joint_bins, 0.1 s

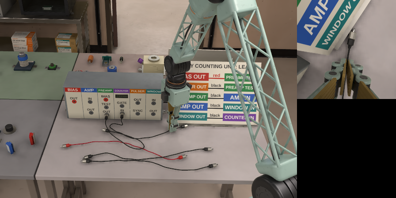R joints 62 34 121 0 25 91, 330 -567 26, 0 0 -100, -45 89 0, 2. Torso joints 32. Camera 433 691 1087, 1 -81 -58, -100 -2 2

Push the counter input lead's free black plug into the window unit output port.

125 127 130 128 127 131 1 128
